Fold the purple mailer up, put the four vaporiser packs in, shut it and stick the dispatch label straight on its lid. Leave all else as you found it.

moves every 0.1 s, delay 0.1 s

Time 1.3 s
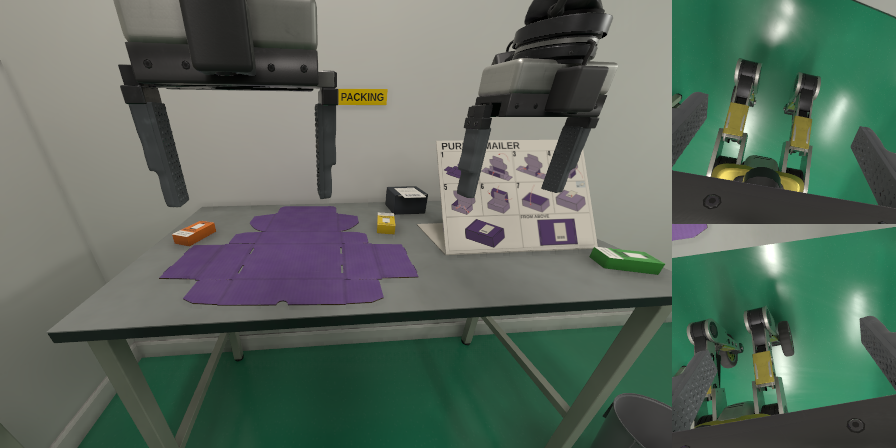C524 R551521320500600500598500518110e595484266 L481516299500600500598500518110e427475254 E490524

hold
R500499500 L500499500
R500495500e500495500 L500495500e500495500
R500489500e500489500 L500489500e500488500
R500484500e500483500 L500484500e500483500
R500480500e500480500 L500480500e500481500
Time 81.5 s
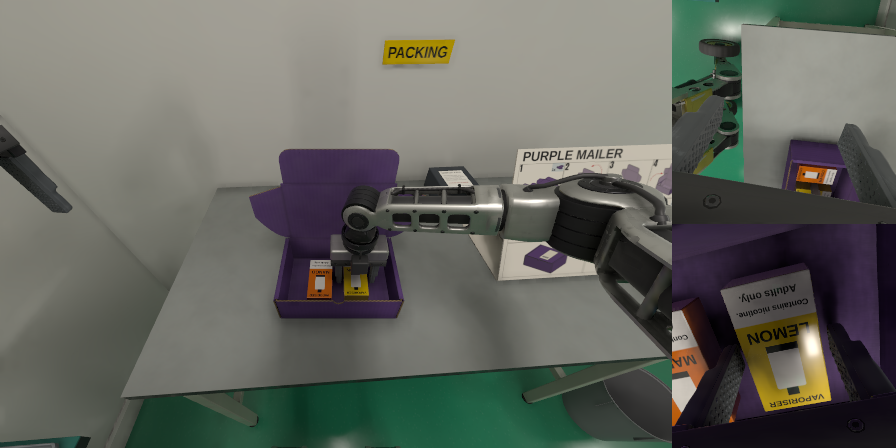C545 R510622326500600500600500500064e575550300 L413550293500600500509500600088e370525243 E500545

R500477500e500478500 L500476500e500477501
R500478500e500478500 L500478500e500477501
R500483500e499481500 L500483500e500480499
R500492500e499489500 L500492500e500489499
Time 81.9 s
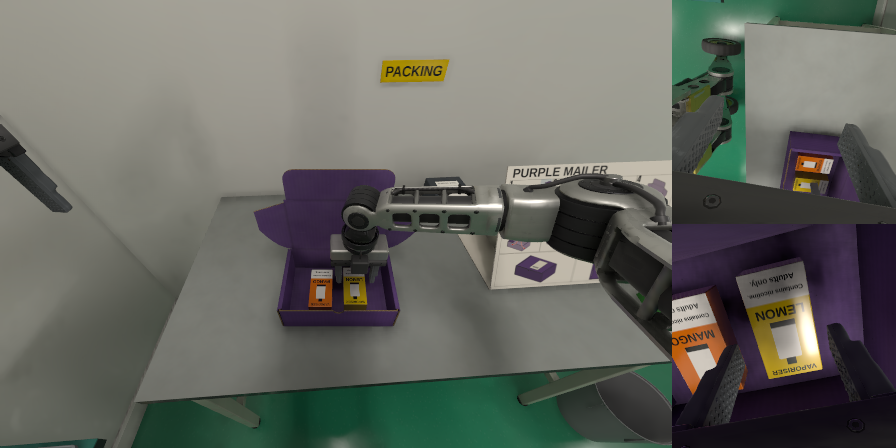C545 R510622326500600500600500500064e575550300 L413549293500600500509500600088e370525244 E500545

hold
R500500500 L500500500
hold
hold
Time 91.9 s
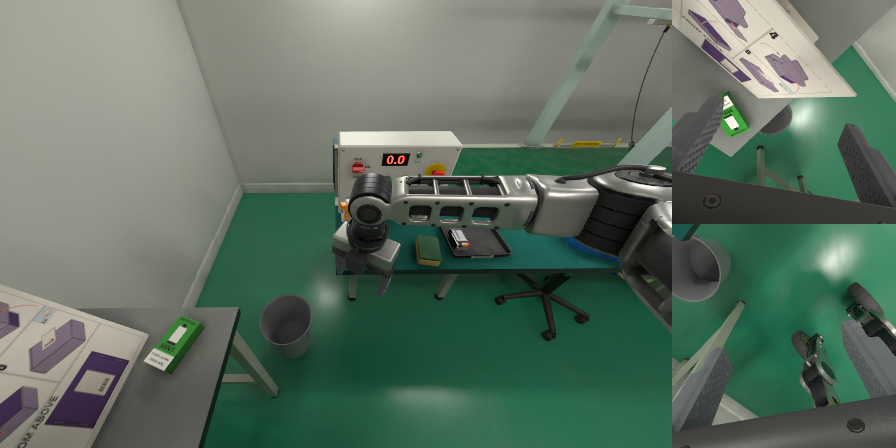C545 R509611319501600499584499446084e580545300 L368558284490599509443487581088e370533215 E500545

R450505510501515501500 L460506492503482503500e503493487
R450505510501514501500 L460506492503482503500e503496491
R451506510500514501500 L459506492503481502500e501499495
R452506510500515500500 L459507492503481502500e500500497
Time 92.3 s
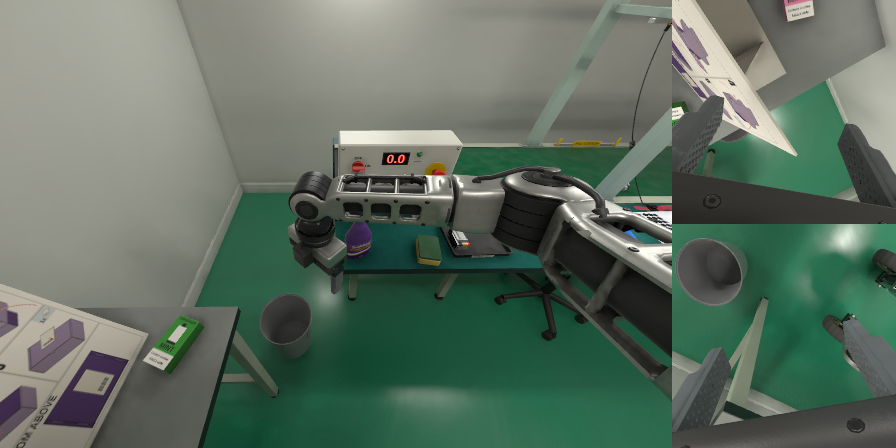C545 R487613323500600499570499429087e558548304 L350560281485598509423482561088e372530209 E500545

R456505509501513500500 L459507492503482502500e499500499
R463503508501511501500 L459506491503482502500e499499501
R479502505 L461506492503483502500e498499503
L466506493503484502500e498500505
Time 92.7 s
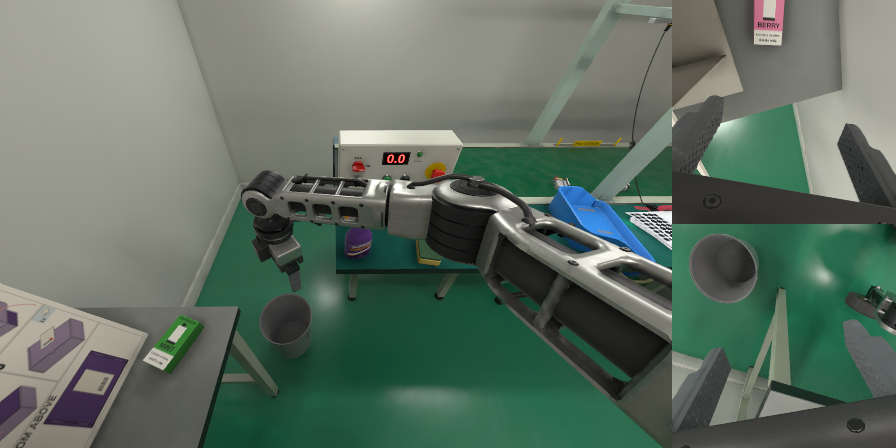C545 R470615327500600499555499417087e538550301 L332563277480598509410478537088e372530209 E500545

R501501502501500500500 L479503496502490502500e499500502
R501500501 Le500500500
hold
hold
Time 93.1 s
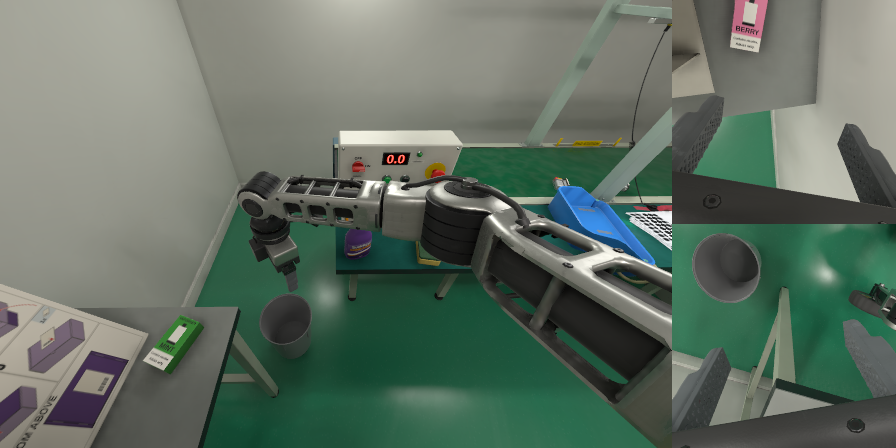C545 R469616327500600500555500417087e535550301 L325565276477597508406476525088e371530210 E500545

L501520500498500495500
L502541500496500490500
L502551500495500487500
Re500500500 L503552500496500487500e496504516
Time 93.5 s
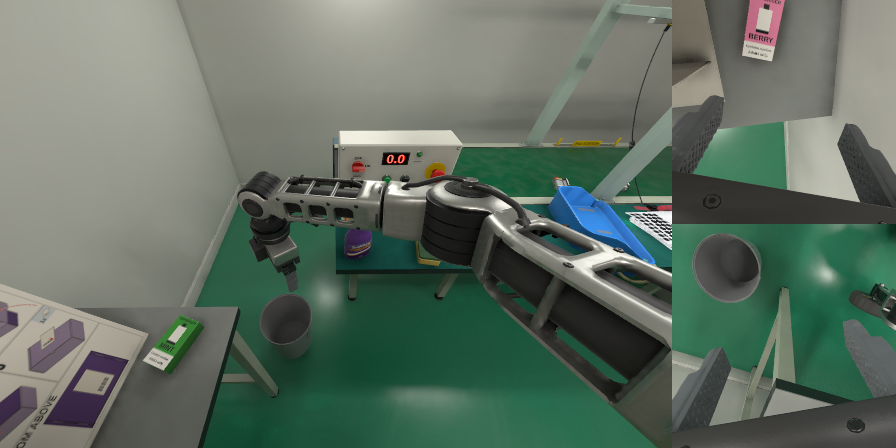C545 R469616327500600500555500417087e536550301 L325576276487599504404486526088e371530212 E500545

L503553500497500490500e498505515
L501552500498500494500
L500551500
L500547501
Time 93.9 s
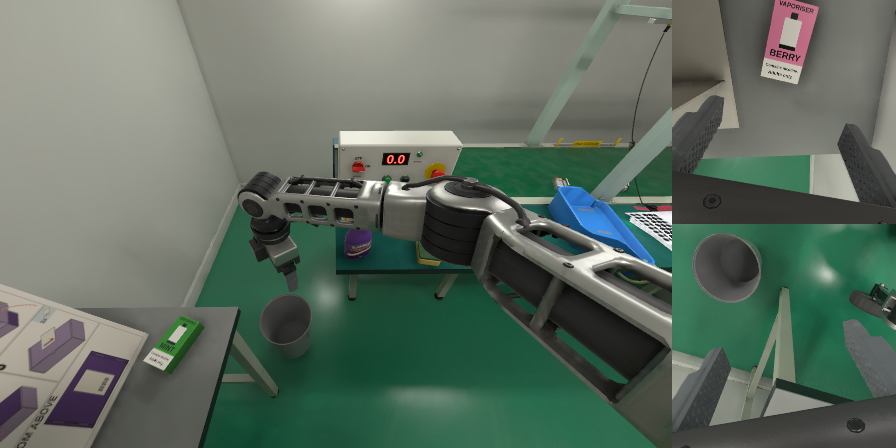C545 R469616327500600500555500417087e536550301 L326600275500600500404500526088e369531219 E500545

L500539500
L499530500
L499517500
hold
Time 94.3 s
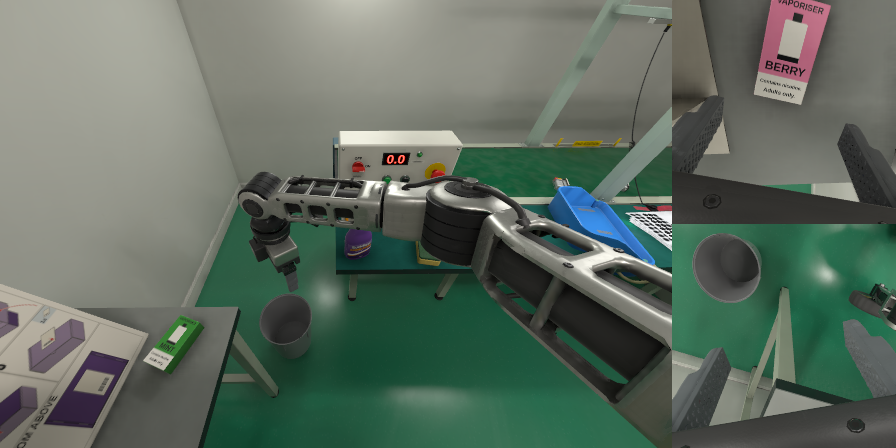C545 R469616327500600500555500417087e536550301 L326615275500600500403500526088e369532225 E500545

hold
hold
L498514490500500500495
L496528480500500500491
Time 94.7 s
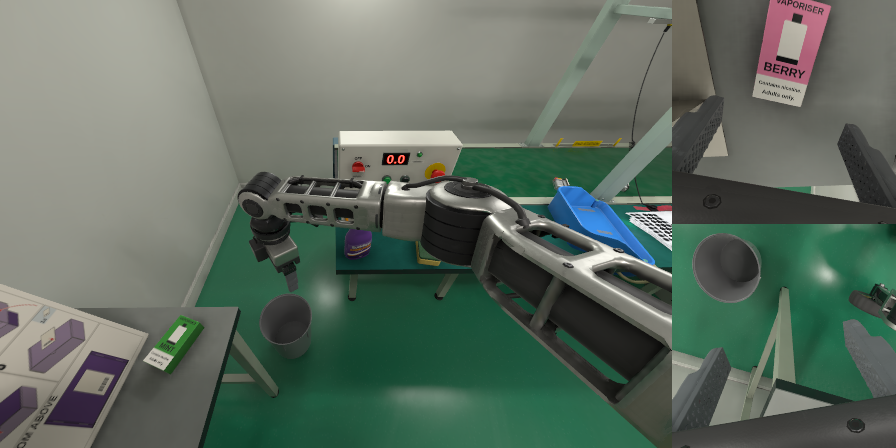C545 R469616327500600500555500417087e536550301 L325616275500600500404500526088e369532225 E500545

L495533480
L496532487500501500495
L498528494
L499522498500500500495
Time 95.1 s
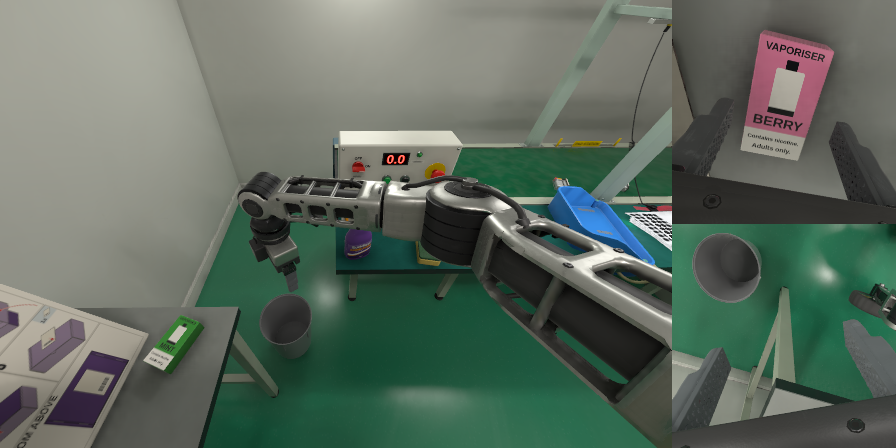C545 R469616327500600500555500417087e536550301 L324630268500600500404500527074e368533229 E500545

L500517499
L500514499
L500508500
hold
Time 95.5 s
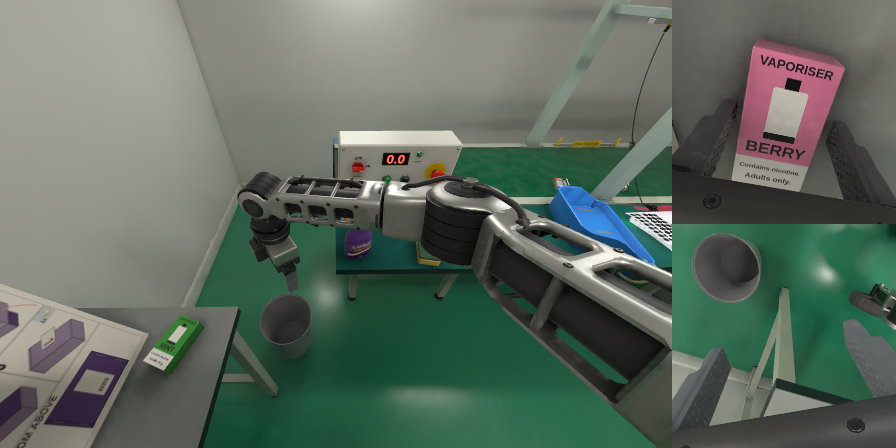C545 R469616327500600500555500417087e536550301 L324638267500600500404500527069e369535237 E500545

L499500500
L499500500500500500479
L500500500
hold
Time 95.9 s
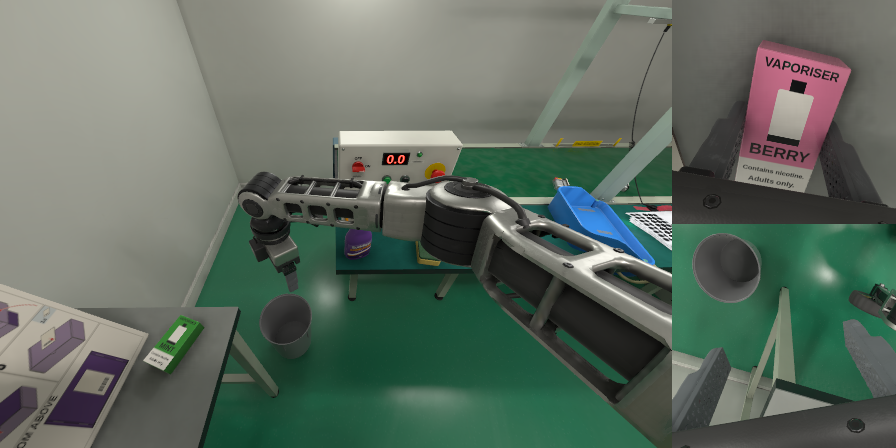C545 R469616327500600500555500417087e536550301 L324638268500600500404500527052e369535238 E500545

hold
L500500500500500500494
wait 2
L500482500
L500463500e498486466
L501452499e499484463
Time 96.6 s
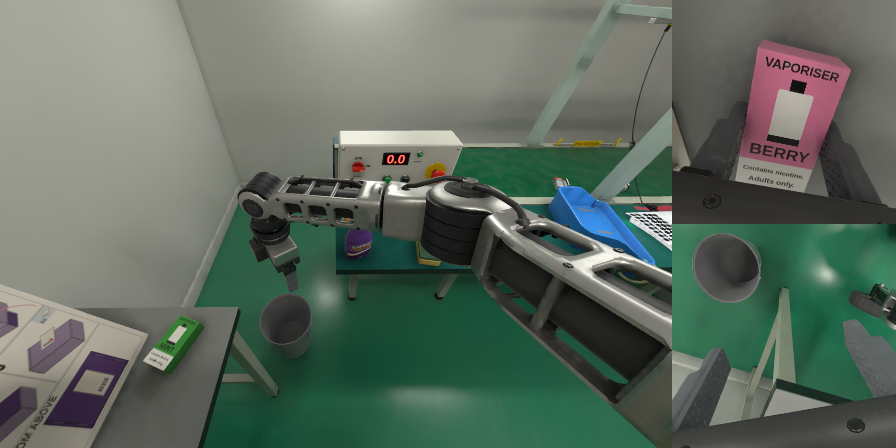C545 R469616327500600500555500417087e536550301 L324633268500600500404500527052e369534234 E500545

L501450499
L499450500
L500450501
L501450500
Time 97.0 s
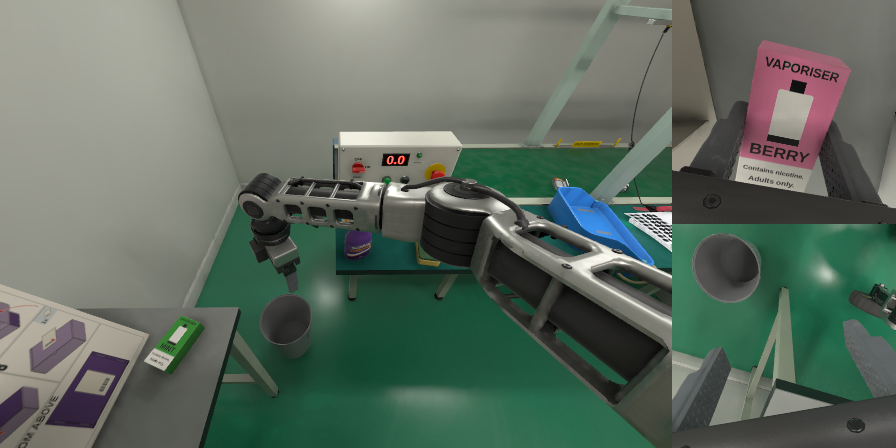C545 R469616327500600500555500417087e536550301 L323611267500600500404500527052e369529220 E500545

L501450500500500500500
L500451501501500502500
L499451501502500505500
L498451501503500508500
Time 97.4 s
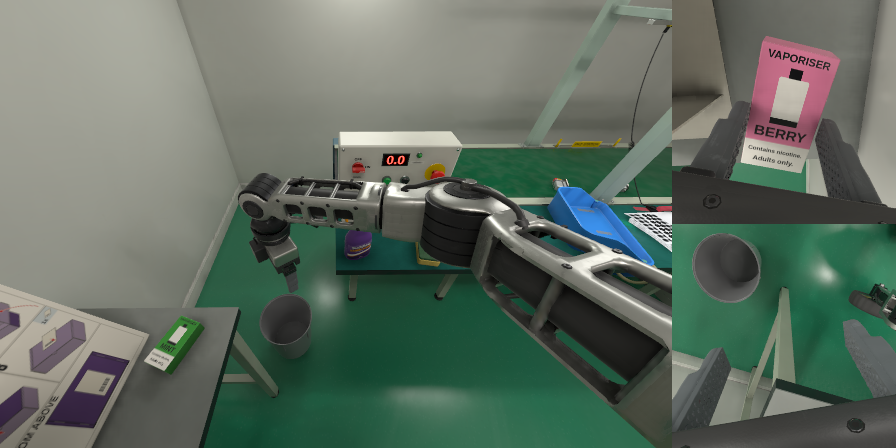C545 R469616327500600500555500417087e536550301 L323589268497600501404497526046e371525213 E500545

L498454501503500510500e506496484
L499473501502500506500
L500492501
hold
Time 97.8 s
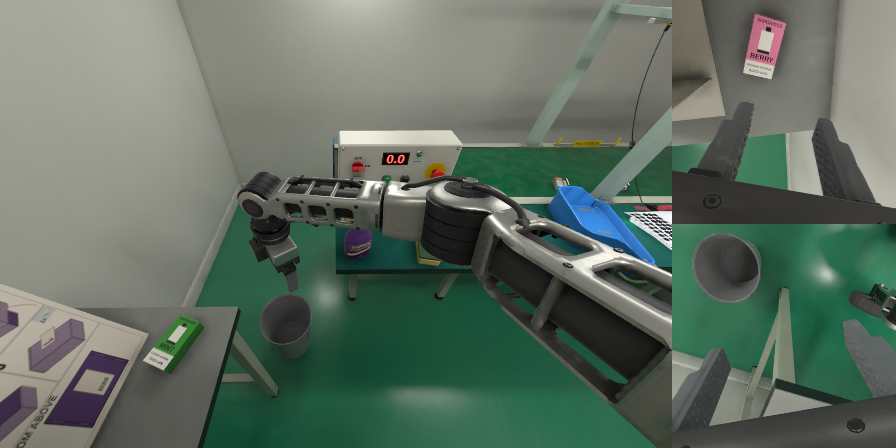C545 R469616327500600500555500417087e535550301 L322573268486599505405485526046e373523207 E500545

L500501500500500500513
L501513502499501498500
L502530505498501496517
L502541508498502494500
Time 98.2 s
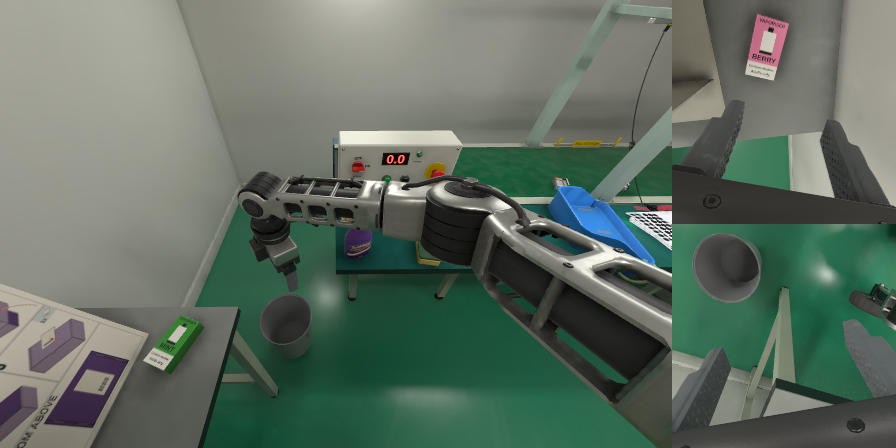C545 R469616327500600500555500417087e535550301 L323577268488599504404488527070e373523208 E500545

L503545509498502494511
L503545508498502494500
L503545508498502494506
L502543508499502496500
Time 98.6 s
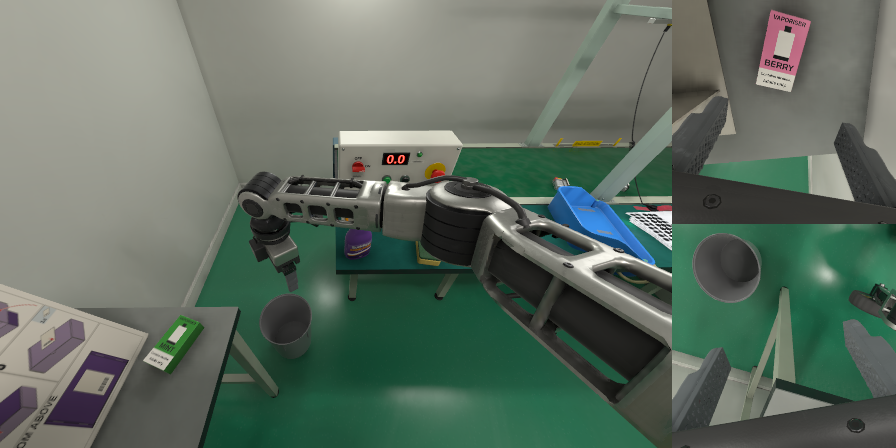C545 R469616327500600500555500417087e536550301 L324597272498600501405498530088e370525216 E500545

L502540508
L501533506
L501526505
L500516503
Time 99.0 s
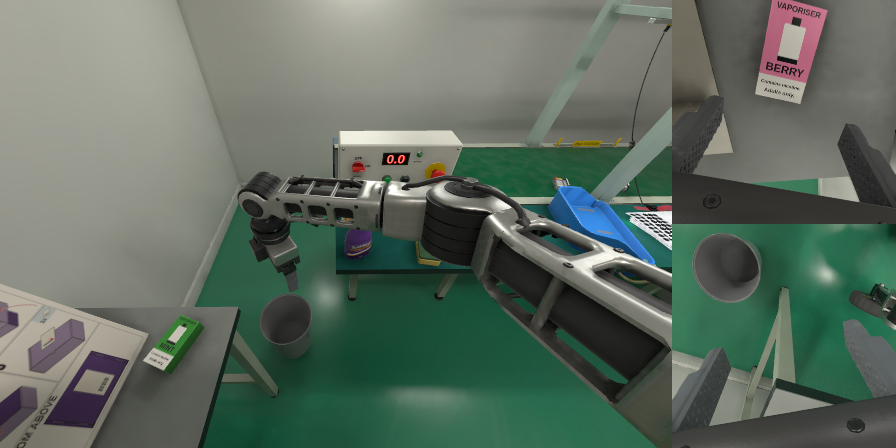C545 R469616327500600500555500417087e536550301 L325613275500600500405500531088e369528225 E500545

hold
hold
hold
hold
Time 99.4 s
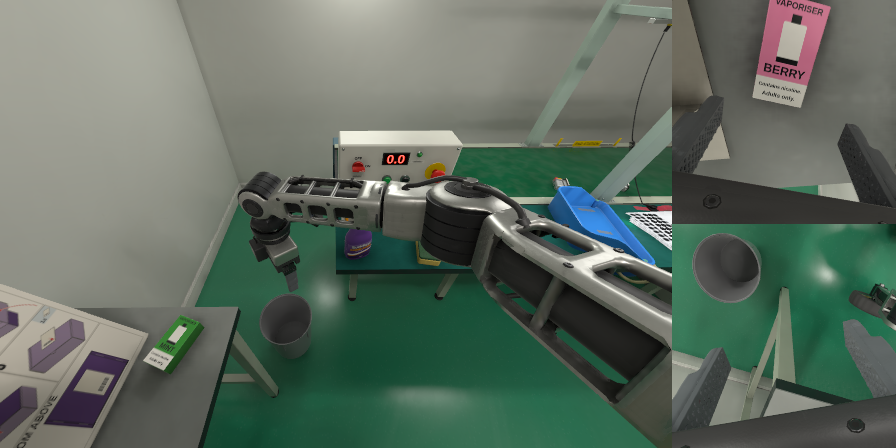C545 R469616327500600500555500417087e536550301 L325616275500600500405500531088e368529227 E500545

L497514490500500500495
L495528480500500500490
L494534480
L496532487500500500496
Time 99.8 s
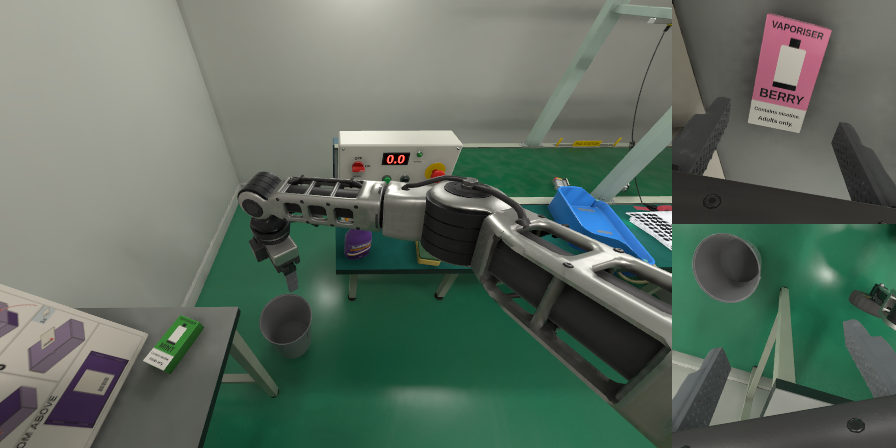C545 R469616327500600500555500417087e536550301 L323624270500600500405500531078e368530228 E500545

L498527494
L498522497500500500495
L499518499
L500514500500500501500
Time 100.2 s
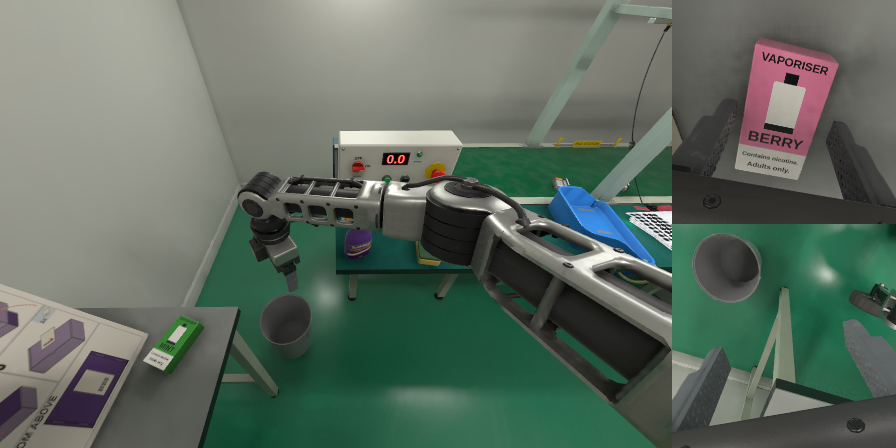C545 R469616327500600500555500417087e536550301 L322635267500600500405500531069e368534235 E500545

L500508500
hold
hold
L500499500500500500476
hold
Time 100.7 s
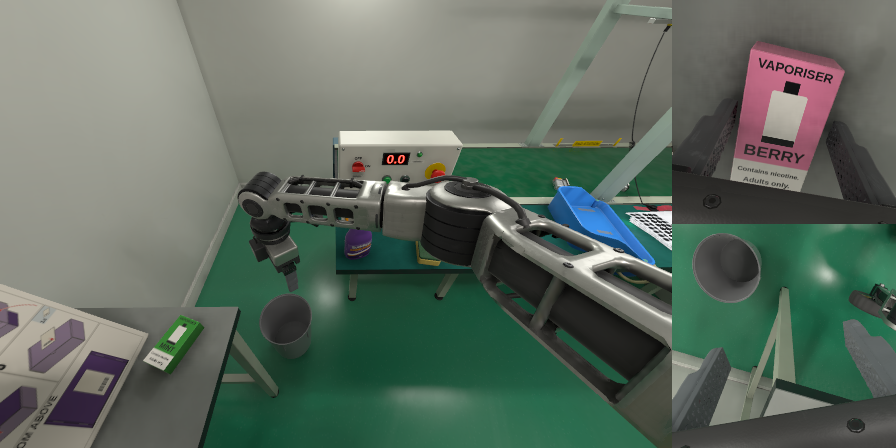C545 R469616327500600500555500417087e536550301 L322638267500600500405500531069e369536238 E500545

L500500500
hold
hold
hold
L501482500500500500490
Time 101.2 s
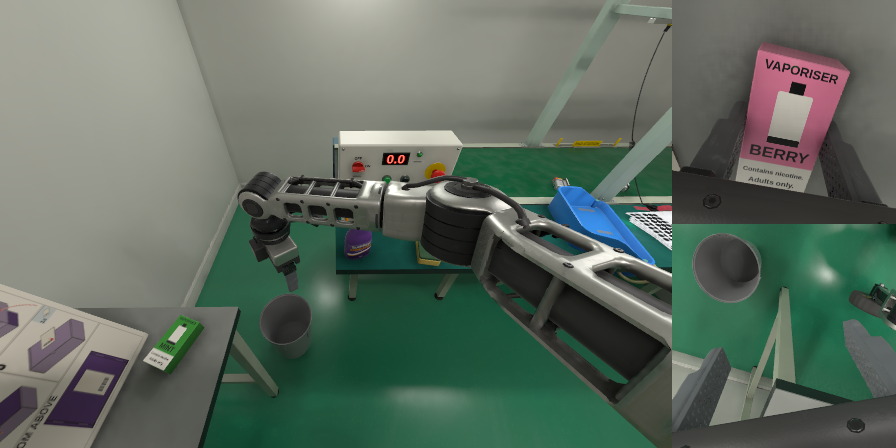C545 R469616327500600500555500417087e536550301 L322638268500600500405500531052e369536237 E500545

L501463500
L500452500500500499500e500483467
L500450500e501488469
L500450500e503491472
